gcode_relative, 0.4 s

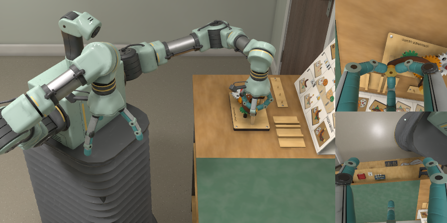R 333 -189 311, 0 0 -100, 0 100 0, 142, tips 0 -82 147, 71 41 147, -71 41 147. L 476 402 74, 0 0 -100, -98 18 0, 19, tips 0 18 132, 15 -8 132, -15 -8 131. Base. Camera 1038 -871 1163, -47 63 -63, 81 59 -1

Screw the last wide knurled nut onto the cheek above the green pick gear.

T2 G91 G1 X0.2 Y1.8 Z-2.9 A0.0 B0.0 C0.0 S4.1
